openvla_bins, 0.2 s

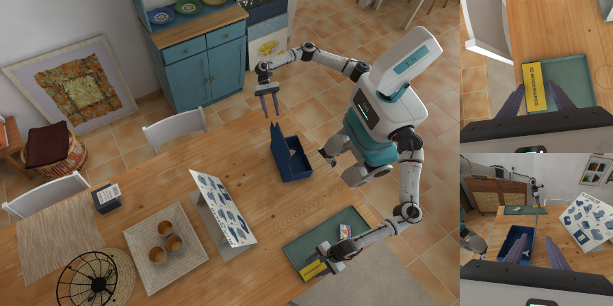R 227 -205 1451, 22 97 -4, -97 22 -8, 50. L 399 545 1293, -29 62 73, -49 -75 44, 66. Base. Camera 1429, -1 -50 -86

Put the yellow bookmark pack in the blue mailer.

128 128 128 128 128 128 100 124 122 132 128 128 128 131 128 128 128
